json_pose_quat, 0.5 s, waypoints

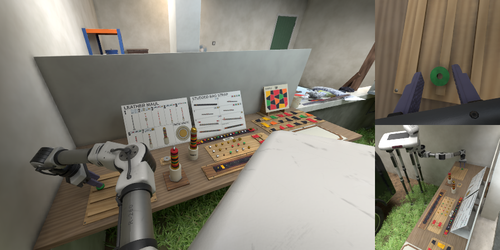R 829 -164 837, -9 -46 -88, -98 18 1, 44. Base. Head -51 30. Camera 227 -70 1392, 55 -67 -50, -77 -63 0
{"arm": {"position": [0.829, -0.164, 0.837], "rotation": [0.189, 0.621, -0.745, 0.152], "gripper": 0.044}, "base": [0.000, 0.000, 0.000], "head": [-0.885, 0.525]}

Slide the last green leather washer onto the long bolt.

{"arm": {"position": [0.830, -0.163, 0.809], "rotation": [0.187, 0.622, -0.745, 0.153]}}
